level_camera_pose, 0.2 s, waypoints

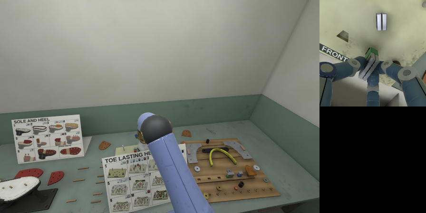R -91 737 517, -2 100 -1, 97 2 22, 6, tips 0 -19 146, 4 5 145, -6 4 144. Base. Camera 808, 0 56 83, 100 0 0
R477684379498600499597502522006t500500500i500500500m500500500 B500500500

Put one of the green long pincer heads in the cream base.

R477687379500600502597500523002t500517492i483489487m515490489
